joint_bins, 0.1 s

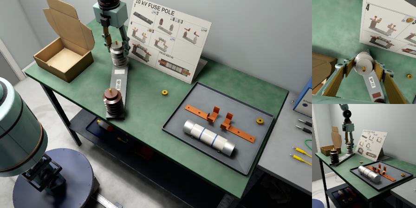R joints 17 37 127 0 16 155, 602 -174 117, 0 0 -100, 13 -99 0, 76. Torso joints 231. Base. Camera -72 -871 918, 49 35 -80, 55 -83 -3

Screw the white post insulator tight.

128 128 128 128 128 136 127 128 128 128 128
